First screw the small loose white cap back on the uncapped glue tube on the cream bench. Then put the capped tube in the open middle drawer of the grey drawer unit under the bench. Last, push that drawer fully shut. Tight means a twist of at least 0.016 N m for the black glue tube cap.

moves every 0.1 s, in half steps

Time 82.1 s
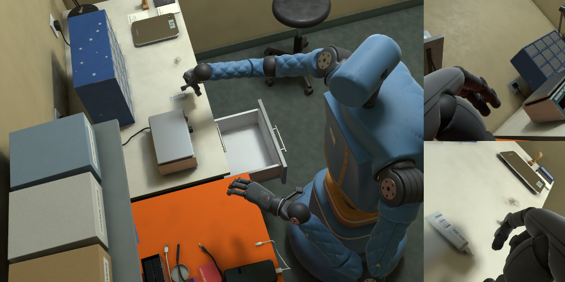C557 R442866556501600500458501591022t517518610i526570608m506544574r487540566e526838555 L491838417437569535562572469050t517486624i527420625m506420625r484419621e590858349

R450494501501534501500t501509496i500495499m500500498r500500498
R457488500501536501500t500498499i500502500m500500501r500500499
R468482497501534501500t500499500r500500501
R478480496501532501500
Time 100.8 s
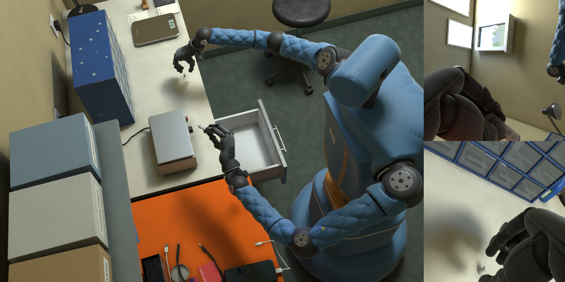C557 R434861581500600500402500518024t517526623i525567625m506567624r487540567e536824575 L467822469428511568461576448001t517461623i524445624m506443624r487449621e539822364

R501498499
R494508505
R487518509
R488530508
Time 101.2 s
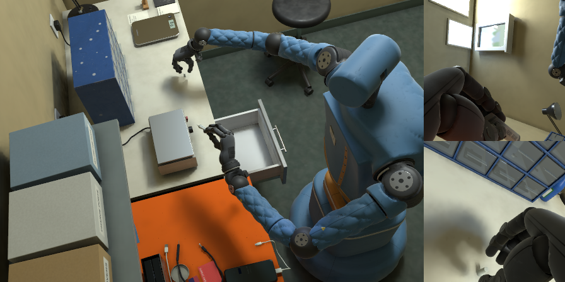C557 R432864582500600500402500518024t517526623i525567625m506567624r487540567e534824573 L467822469428511568461576448001t517461623i524445624m506443624r487449621e539822364

R496534504
R500530500
R501522499
R504510499
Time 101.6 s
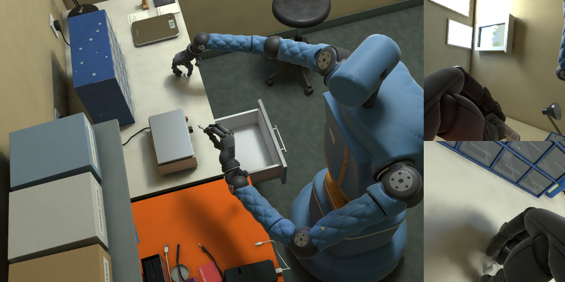C557 R431871583500600500402500518024t517526623i525567625m506567624r487540567e532827571 L467822469428511568461576448001t517461623i524445624m506443624r487449621e539822364

hold
hold
R501496499
hold
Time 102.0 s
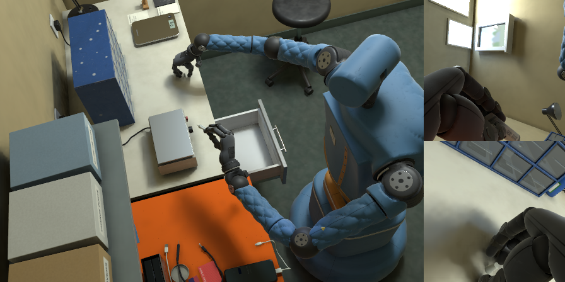C557 R431871583500600500402500518024t517526623i525567625m506567624r487540567e533827571 L467822469428510568461576448001t517461623i524445624m506443624r487449621e539822364

hold
hold
hold
R504494499
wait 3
Rt500504500i500495500m500496500
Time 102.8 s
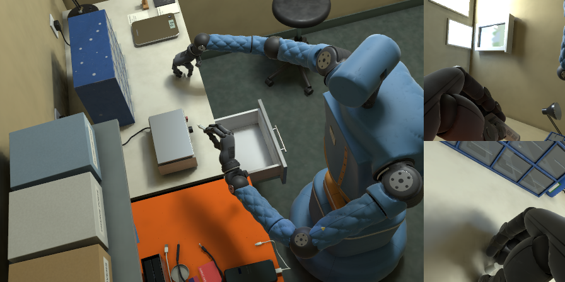C557 R431871583500600500402500518024t517526623i525567625m506567624r487540567e533827571 L467822469428511568461576448001t517461623i524445624m506443624r487449621e539822364

hold
R503494497t500504500i500495500m500496500
Rt500503500i499495500m500495500
Rt500503500i500495500
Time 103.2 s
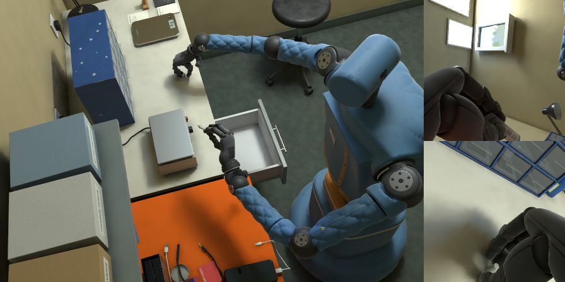C557 R431871583500600500402500518015t517530623i525562625m506562624r487540567e533827571 L467822469428510568461576448001t517461623i524445624m506443624r487449621e539822364

Rt500503500i499495500m500495500
Rt500503500i499494500m500495500
Rt499503500i499494500m500495500
Rt499503500i499494499m500495500
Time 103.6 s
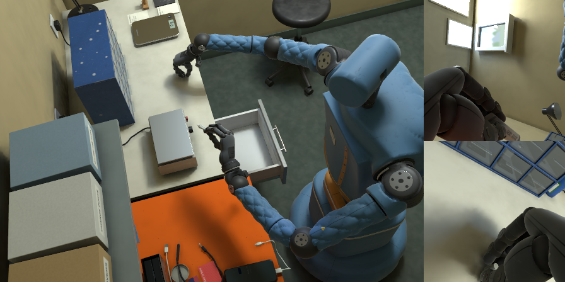C557 R431871583500600500402500518005t517534623i524555625m506556624r487540567e533827571 L467822469428511568461576448001t517461623i524445624m506443624r487449621e539822364

Rt500504500m500495500
Rt500501500m500500499
Rt501505498i500498499m500499498r500500498
Rt501507498i500496499m500498498r500500497
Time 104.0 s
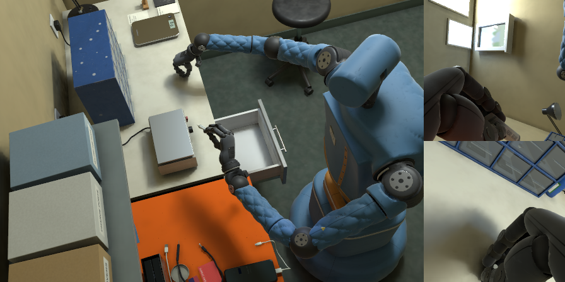C557 R431871583500600500402500518002t517535624i524552624m506554624r487540567e533827571 L467822469428510568461576448001t517461623i524445624m506443624r487449621e539822364

Rt501505498i500497499m500498499 Lt504478491m500510495
Rt500504499r500500497
Rr500500497
hold
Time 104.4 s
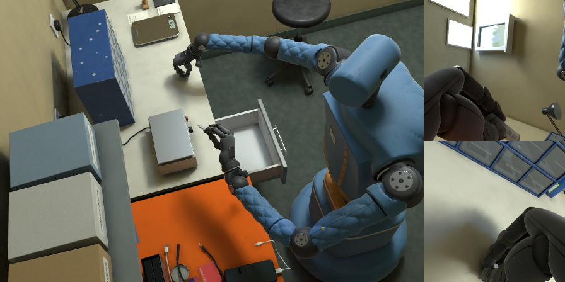C557 R431871583500600500402500518000t517536623i524551624m506554624r487540563e533827571 L467822469428511568461576448000t517461623i524445624m506443624r487449621e539822364

Rr500500497
hold
R509482495500496500500 L506496498510500496500
R518454487499490499500t501504499r500501499 L510496496527500492500e508530515
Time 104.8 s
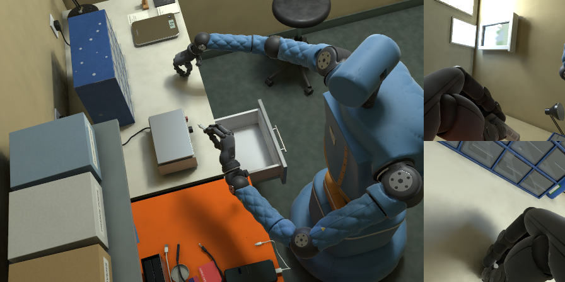C557 R432869582500600500401500516000t516536623i524551624m506554624r487540560e533826572 L468822469428508569463580452000t517461623i524445624m506443624r487449621e540823365

R534430469493472498500 L520494495543502485500
R554424449487448498500 L532488493556506479500
R569428436483434496500 L539484489562510477500
R575432428480430499500t501505498i500497499m500498499r500501499 L543482488561512478500
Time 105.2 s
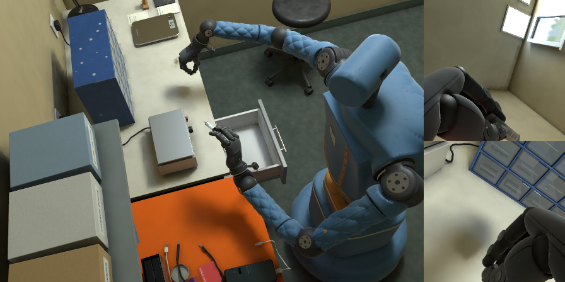C557 R444854571504600491403502477000t517536623i524551624m506554624r487541559e540822579 L474819468432489572476597491000t517461623i524445624m506443624r487449621e545836369

R577436424480432502500t501506498 L543480488559514479500
R575438422480432502500m500497499r500501498 L542480490555516480500
R574438421479434503500i500496499 L543480491552518480500e522536528
R573438419478434506500 L543482491549520480500e521532527
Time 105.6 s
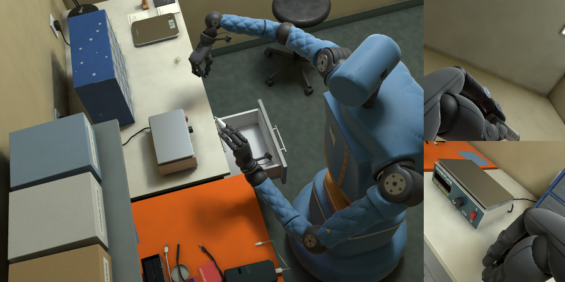C557 R460841554508598480425493434000t517536623i524551624m506553624r486543558e544820582 L483815465438470572493594533000t517461623i524445624m506444624r487449621e551846375

R571438418477436507500r500500499 L543482491548522481500e521530524
R570436419478438509500 L542480492545522481500e521526524
R567434419478438511500 L542480492542524484500
R566432417477440513500 L543480491542526484500
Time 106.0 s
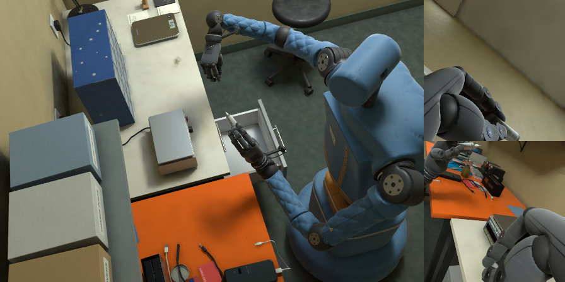C557 R474828536512595470464476410000t517536623i524551625m506553624r486543557e542822580 L492811464445454570514578562000t517461623i524445624m506444624r487449621e556852379

R564432416477440513500 L540482491539528484500
R563432417475442514500e465504475 L540480491538528485500
R561430419476444516500e460498474 L540480491536528486500
R560428420475444517500e453506462 L539482492535530488500
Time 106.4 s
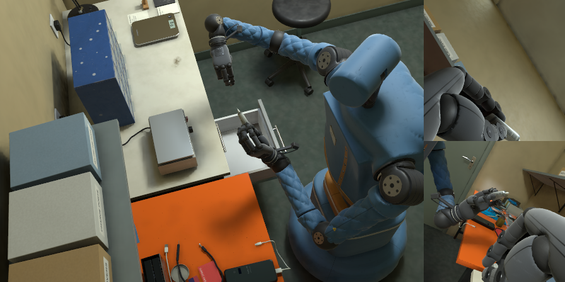C557 R488813519516591461507459409000t517536623i524551625m506553624r486543557e536823575 L501806462454440566536555575000t517461623i524445624m506444624r487449621e561857382

R557426417473444518500 L539482492533530486500
R554426417475446520500 L539482492532530488500
R554424417475448523500 L539482492530532489500
R553424418473448524500 L536482492529534490500e507504496
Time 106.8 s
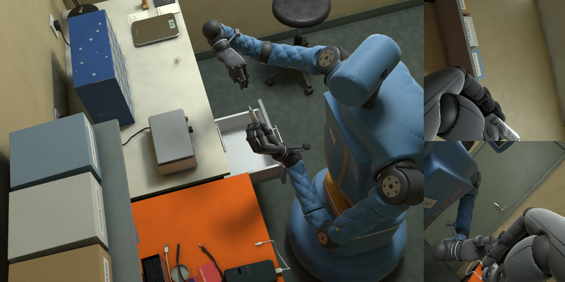C557 R499797501520585451549448430000t517536623i524551625m506553624r486543557e523824562 L509803461463429560559532574000t517461623i524445624m506444624r487449621e565860383

R553424418473448524500 L536482492527534492500e507504493
R550424418472450525500 L536482492526534490500e507504493
R547428421471452528500 L534484493523532493500
R543436425471452528500 L533484495519528494500
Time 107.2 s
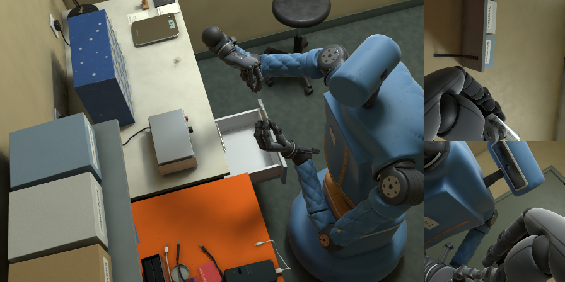C557 R510782483523579443580451465000t517536623i524551625m506553624r486543557e509820542 L516799459472421554577515562000t517461623i524445624m506444624r487449621e567861381

R535452434474460525500 L526488496513520496500
R526474450482472519500 L516492497
R517490471488482511500 L507494499
R508496488t500504499 L503496500500500500500
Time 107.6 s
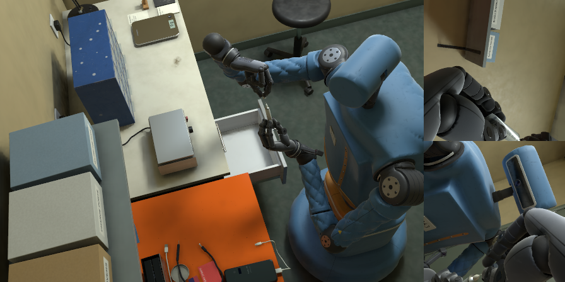C557 R514777474526574438590458488000t517536623i524551625m506553624r486543557e503816527 L519798459475419553581512557000t517461623i524445624m506444624r487449621e568861380

Rt500503500i500497499m500499500r500500501
hold
Rr500499502
Rt501505499i500497499m500498499
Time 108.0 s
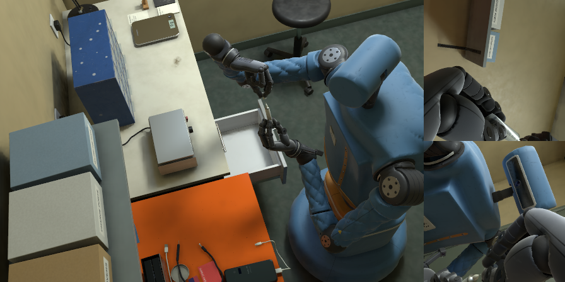C557 R514777474526574438590458488000t516536624i524551624m506553624r487542558e503816527 L519798459475419552581512557000t517461623i524445624m506444624r487449621e568861380

hold
R503498500
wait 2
R501498499
hold
R503500497
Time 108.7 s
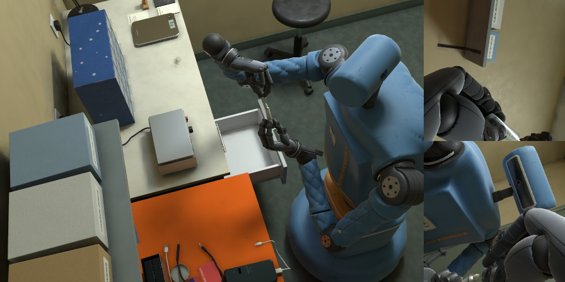C557 R514777474526574438590458487000t517536624i524551625m506553624r487542559e503816527 L519798459475419553581512557000t517461623i524445624m506444624r487449621e568861380

R506506495500502506500
R510512491500504508500
R510512491500504506500
R508512491
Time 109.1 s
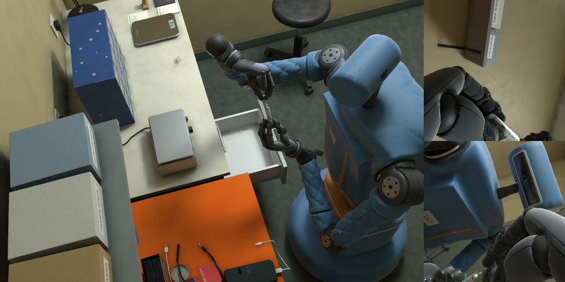C557 R515780473522575437591461486000t517536624i524551625m506553624r487542559e504818528 L519798459475419553581512557000t517461623i524445624m506444624r487449621e568861381

R505512490e505508509
R506510489e505504514 Lt502478491i499514494m500508496
R506508492e503502516
R505506493e502502514
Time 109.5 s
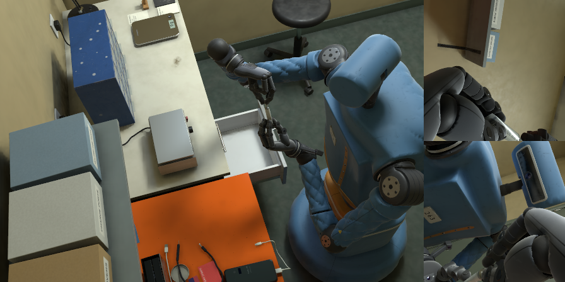C557 R515783471521575437591462485000t517536624i524551625m506553624r487542559e505819530 L519798459475419553581512557000t517461623i524445624m506443624r487449621e568861380

R503502495
L503496497
hold
hold
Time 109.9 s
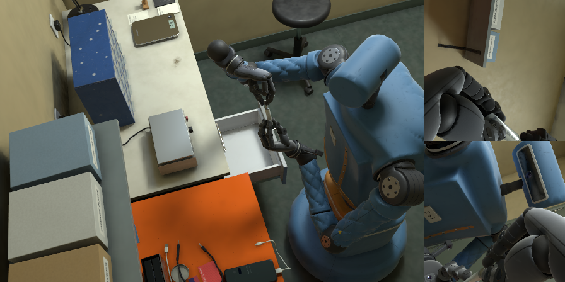C557 R515783470522575437591461485000t517536624i524551625m506553624r487542559e505819531 L519798458475419553581512557000t517461623i524445624m506443624r487449621e568862380

R496498496 L495494497
R488496492 L488492492
R480492486 L478490487
R474490483t500506498i500496499m500497499 L471488486
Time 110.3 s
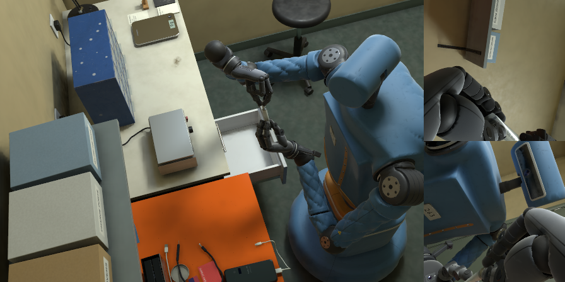C557 R512782469522575437591461485000t517536624i524551625m506553624r487542559e504817529 L516797457475419553581512557000t517461623i524445624m506443624r487449621e567861379

R473490484r500501499 L471488486
R477490486500502500500t501507498 L475488487500496503500
R485494489502514493500t501507498 L485490492496478514500e481488509
R495496494507526483500r500500499 L493494495491456529500e476486524
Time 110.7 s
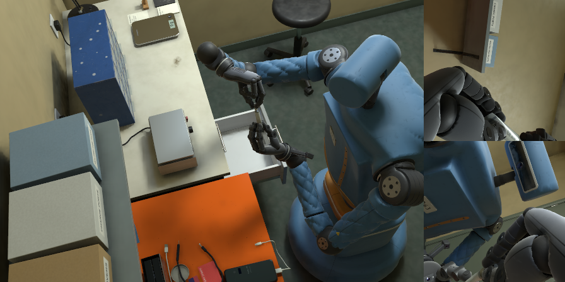C557 R507781466521575437589459482000t516536623i524550625m506553624r487542558e503815527 L510796454475418552577516562000t517461623i524445624m506443624r487449621e564858379

R501498499508536476500m500496499 L500496500485436543500e474486537
R504498499509544471500r500500499 L504496502481422551500
R504498499510546469500 L504496502483418556500
R506498498510546469500 L504496502483418556500e459468532
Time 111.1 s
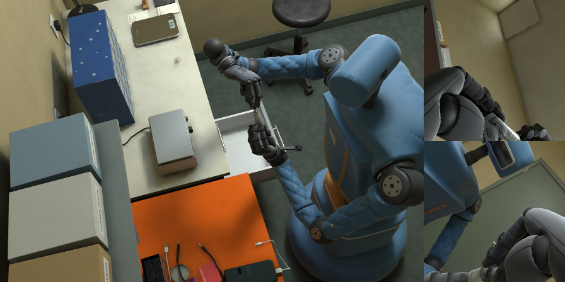C557 R507780466517575436570445454000t516536623i524550625m506553625r486542557e506818537 L510796454477416549524545586000t517461623i524445624m506443624r487449621e558855387

R506498498510546469500 L504496502481418557500e446450511
R506498498512546468500 L504496502481418557500e441442497
R506498498512548468500 L503496500481418557500
R507498496509548468500 L501496499483420556500e466456482
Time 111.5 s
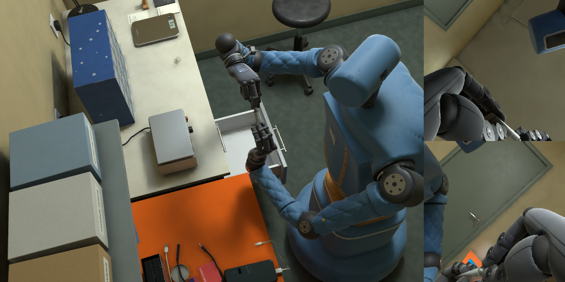C557 R507780466513577438540438432000t516536623i524550625m506553625r486542557e511819549 L511796455482415549459552575000t517461623i524445624m506443624r487449621e548845387

R507496496509546468500 L501496499483420556500
R506496498510546469500 L501496499481418557500
R504498496510546469500 L500496500480418556500
R504498496510546469500 L500496500481420554500e497472433
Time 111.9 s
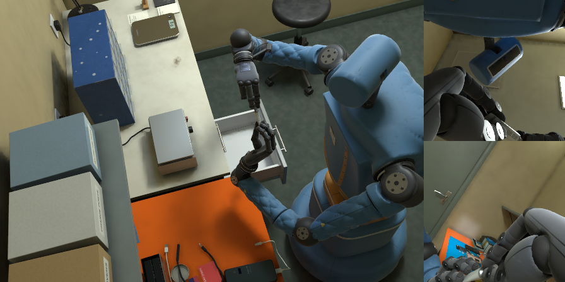C557 R507780466510579440494440420000t516536623i524550625m506553625r486542557e517815560 L510796455487416552405526518000t517461623i524445624m506443624r487449621e544838377

R504498496510546469500 L501496499483420556500
R504498496510546469500 L501496499481420557500
R504498496510546469500 L501496499480418556500
R504498496512546468500 L500496497481418554500e531486421
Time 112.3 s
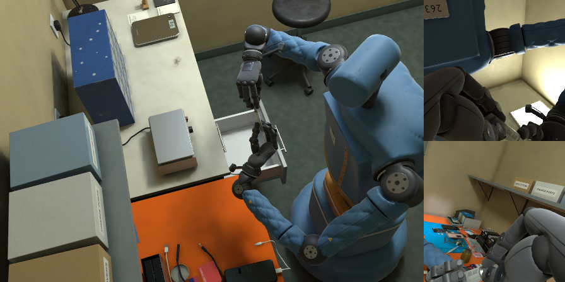C557 R507780465508582443454452425000t516536623i524550625m506553625r486542557e520806567 L510796455488419557411483458000t517461623i524445624m506443624r487449621e548834361

R503498495512546468500 L500496497481420554500
R503496495510546469500 L500496497481420554500
R504496496510546469500 L501496499481418554500
R503498497510546469500 L501494499480418556500
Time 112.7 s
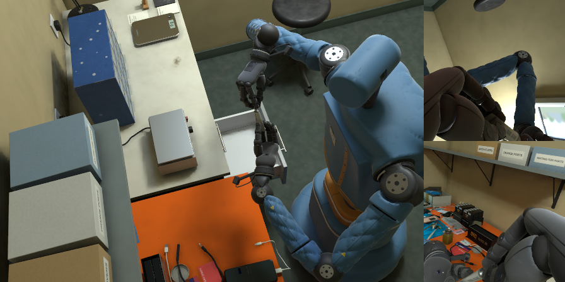C557 R507780465509584447422473444000t516536623i524550625m506553625r486542557e516796565 L510796455485421560465448422000t517461623i524445624m506443624r487449621e556833347

R502498496512546471500 L500496497480418556500
R502498496513546470500 L500496497481420554500
R502496496512544468500 L500496497483420553500e498478489
R502498496510544469500 L501496499484422552500
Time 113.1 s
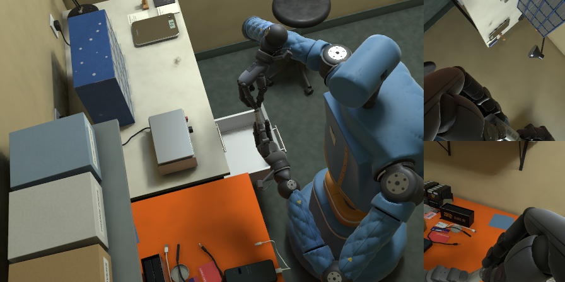C557 R507780465511586451404497473000t516536623i524550625m506553625r486542557e511785557 L509796455481423561537437432000t517461623i524445624m506443624r487449621e560830341

R502498496510544469500m500496497e492440470 L501496499483420553500e476506530
R502498496510544469500e506424486 L501496499481418554500
R501498499510546469500e516420488 L501496501481418554500t504478491
R501498499512546468500e518422484 L503498503483418553500
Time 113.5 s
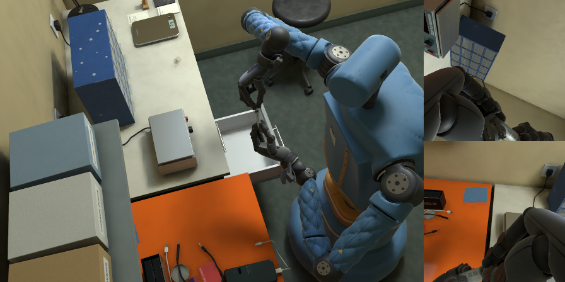C557 R507780464515587453402521508000t516536623i524549625m506553624r486542557e512770553 L510796454477422559588458479000t517461623i524445624m506443624r487449621e555836350

R501498499512546468500e521426481 L503498503483418553500e488554586
R501500499512546471500e521432479 L501500501484418554500
R499498499512544471500e518442476 L500498503483418556500
R500498497510544469500e520444474 L501500504483418556500
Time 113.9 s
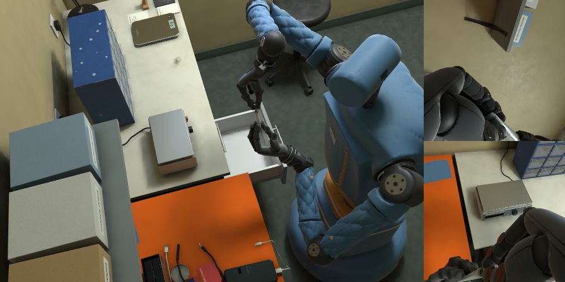C557 R506780464519587455418540542000t516536623i524549624m506553624r486542557e517755548 L510795454475420554591499541000t517461623i524445624m506444624r487449621e553845367

R501500499510546469500e519450473 L503500503483418556500
R501498499512546471500e520452471 L504498504483420553500
R501498499511538474500t502505499i500503501 L501500504485428546500
R501498499508530479500r500500501e507478478 L500498503486442539500
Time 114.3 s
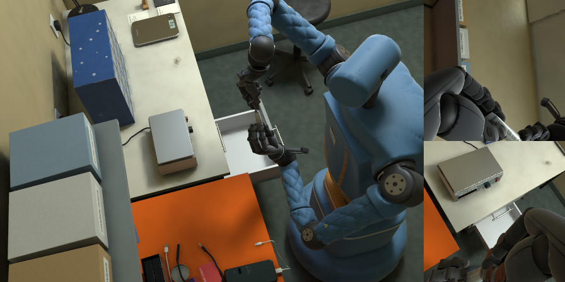C557 R506780464523586454447551568000t515537623i523547624m506554624r486542557e521745543 L511796454476417550547535581000t518461623i524445625m506444623r487449621e550847380

R501500499505518488500 L499498501492466524500
Rr500500502
hold
R504498499500500500500t501505498i500502501m500493497
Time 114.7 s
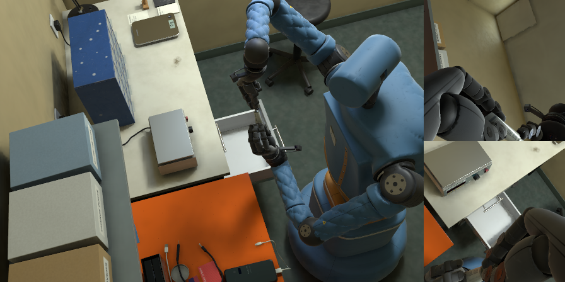C557 R506780465524586454456552573000t516537623i523547624m506554625r487542559e521743541 L510796454477416550530542585000t518461623i524445625m506444623r487449621e549846382

Rt501506498r500500499
Rt501505498i500501500m500494497
Rt500502500i500501500m500498499r500500499
Rt500499500m500501500r500500501
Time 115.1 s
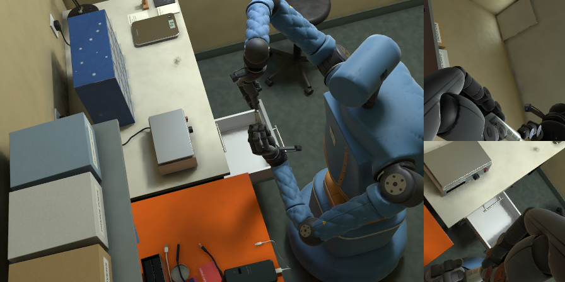C557 R506780465524585454456552573000t516537623i523547624m506554625r487542558e521743541 L510796454477416550531542585000t518461623i524445624m506444623r487449621e549846382

Rt500499500i500502500
Rt500498500i500503500m500502500
Rt500497500i500504500m500502499
Rt500494500i501508500m500505499r500500501
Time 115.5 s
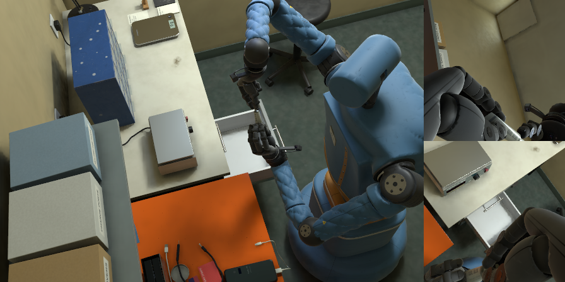C557 R506780465524585454456552573002t516535623i524549623m506557625r487542559e521743541 L510796454477416550531542585000t518461623i524445624m506444624r487449621e549846382

Rt501490500i502518501m500511499r500499504
Rt501485500i502525500m500518499r500498505
Rt501489500i502526499m500513500r500498506 Lt502478490i499515493
Rt500494500i501512500m500506500
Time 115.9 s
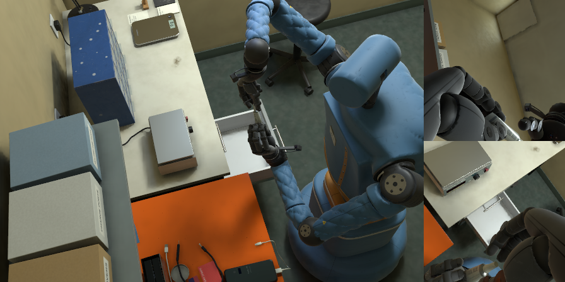C557 R506780465525585454456552573029t517524623i525568624m506570624r487541563e521743541 L510796454477416550531542585000t518461623i524445624m506444624r487449621e549846382

Ri500501501m500500501
Rr500500501
Rr500500501
R501498499
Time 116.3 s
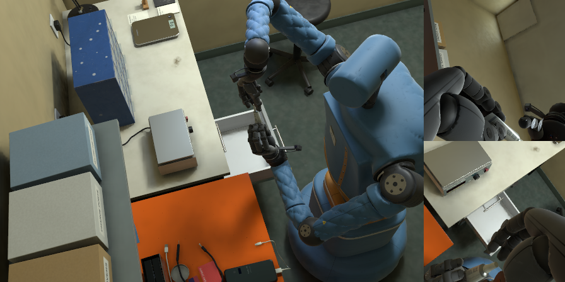C557 R506780465524585454456552573037t517520623i526574624m506573625r487540567e521743541 L510796454477416550531542585000t517461623i524445624m506444624r487449621e549846382

hold
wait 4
R503498500497500500500 L503496500500500503500
R501506507485500489500 L500500500490502506500
R498520518473500476500 L499502501477504513500
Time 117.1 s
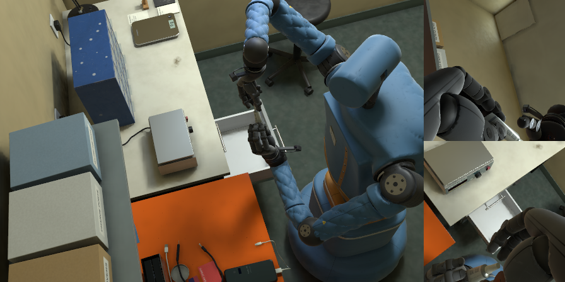C557 R506781465527582450457557571037t517520623i526573624m506573625r487540567e521746544 L510796454479417552530546584000t517461623i524445624m506444624r487449621e548845381

R495538531461494465500 L493510507463506519500e477458456
R495552539453488456500 L491516516456508526500
R495564542450478453500 L487522525450512531500
R496570541451470458500e502598560 L487524530447514534500
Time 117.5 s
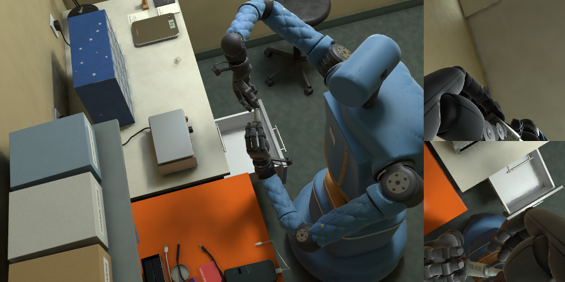C557 R505791472554550432475586544037t517520623i526573624m506573625r487540567e519766561 L508800459497436577524574563000t517461623i524445624m506444624r487449621e543835372

R497572535455460465500 L487524533446516535500
R498570531461452471500 L487524536445518538500
R500560524471448483500 L488520535448520538500e463418522
R505548517479450495500 L491514532453520534500
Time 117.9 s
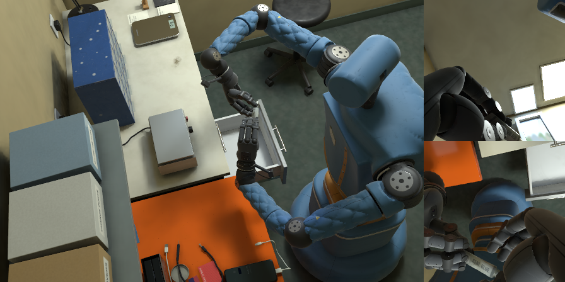C557 R505805480583516446487599510037t517520623i526573624m506573625r487540567e518781565 L506808468522474594506596526000t517461623i524445624m506444624r487449621e535819373

R511532506487458501500 L494506524463516528500
R516518499493470504500 L498502515473512521500
R511506498497484505500 L500498506484506512500
R506500498500494503500
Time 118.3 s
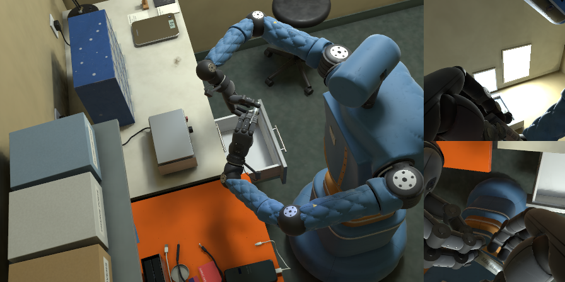C557 R507810482593514465485599500037t517520623i526573624m506573625r487540567e514784561 L505810472533499594491600505000t517461623i524445624m506444624r487449621e531808377

hold
hold
R504500499t500501500i500499500m500497500
R506502498t500504500i500496500m500495500 L504496499
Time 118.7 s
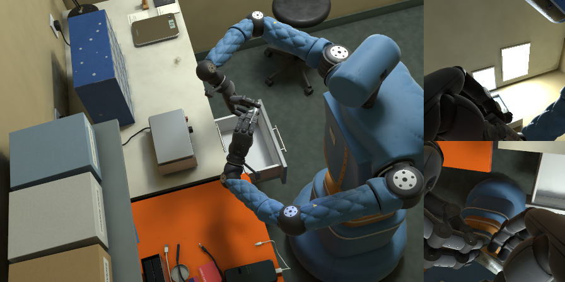C557 R507810481593515466484599500036t517520623i526573624m506573625r487540567e514784561 L505810472533499595491600504000t517461623i524445624m506444624r487449621e531808377

Rm500495500
Rt500504500i500496500m500495500
Rt500504500i500497500m500495500
Ri500496500m500495500
